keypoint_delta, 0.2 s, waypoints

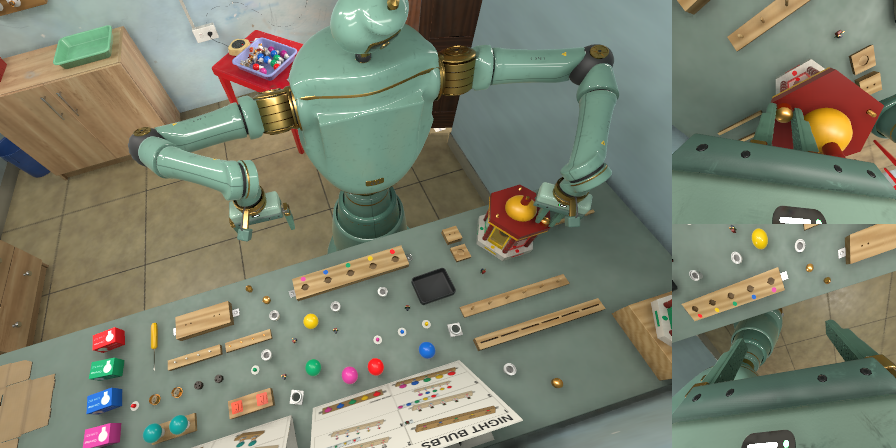R -256 733 425, 0 100 1, -98 0 -19, 110. L 477 864 481, -1 100 0, -90 -1 44, 23. Base. Camera 1042, -10 86 50, 99 11 0

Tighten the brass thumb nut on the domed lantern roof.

R500500500 L500500501526501497474500502 B500500500
